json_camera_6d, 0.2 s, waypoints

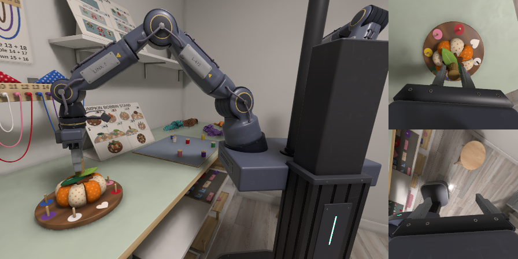R 673 -221 1040, -3 97 23, 99 0 12, 110. L -360 110 552, -3 97 23, 44 22 -87, 35. Base. Camera 378, 3 -97 -23
{"right": {"position": [0.673, -0.221, 1.040], "rotation": [-0.112, -0.230, 0.967, 0.993, 0.001, 0.115], "gripper": 0.110}, "left": {"position": [-0.360, 0.110, 0.552], "rotation": [0.900, -0.074, 0.430, 0.435, 0.219, -0.873], "gripper": 0.035}, "base": [0.000, 0.000, 0.000]}

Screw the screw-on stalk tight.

{"right": {"position": [0.673, -0.221, 1.040], "rotation": [-0.112, -0.231, 0.967, 0.993, 0.001, 0.115], "gripper": 0.110}, "left": {"position": [-0.360, 0.110, 0.552], "rotation": [0.894, -0.077, 0.442, 0.447, 0.217, -0.868], "gripper": 0.035}, "base": [0.000, 0.000, 0.000]}
